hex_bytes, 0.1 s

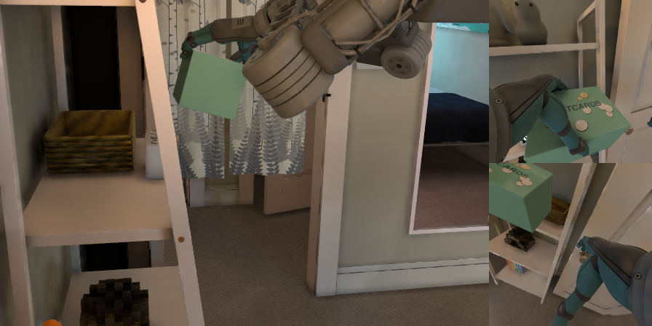R 6 256 1473, 8 97 -25, -99 4 -16, 96, tips 15 -36 106, 21 130 107, 4 130 108, -13 131 104. L -59 148 1224, -36 78 51, 93 32 16, 96, tips 16 18 119, 20 -114 119, 3 -114 120, -13 -118 115. Base. Camera 1341, 0 30 96, 100 -2 0

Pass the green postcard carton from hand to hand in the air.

8AF87285D7FC80C7FE0008008008008008008008008008008008008007AC88C8AC7A78107BF000800800800800800800800800800800800800800800800
